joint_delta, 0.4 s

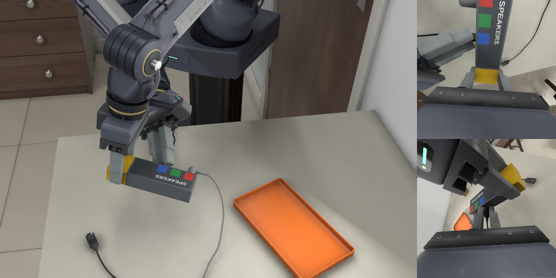R joints -23 81 34 75 26 -35 149, 569 312 104, 69 62 -37, 34 -73 -59, 12. L joints 12 47 13 66 -25 60 -66, 629 266 117, 16 -12 -98, 94 34 11, 47. Torso joints 457. Camera 1062 703 700, -65 -39 -66, -52 86 0

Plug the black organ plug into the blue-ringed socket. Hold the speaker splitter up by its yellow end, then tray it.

R500499500502502500499521 L500500500501498499499490
